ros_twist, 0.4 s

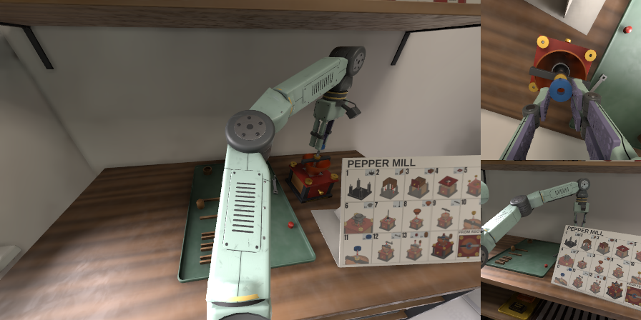R 769 -250 225, 0 -1 -100, -53 85 -1, 29. Base. Camera 244 5 495, 82 5 -57, 6 -100 0

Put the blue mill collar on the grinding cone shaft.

twist: {linear: {x: -0.001, y: -0.001, z: -0.024}, angular: {x: 0.00, y: 0.01, z: 0.00}}
gripper: {position: 0.023}
cmd_vel: {linear: {x: 0.000, y: 0.000}, angular: {z: 0.000}}
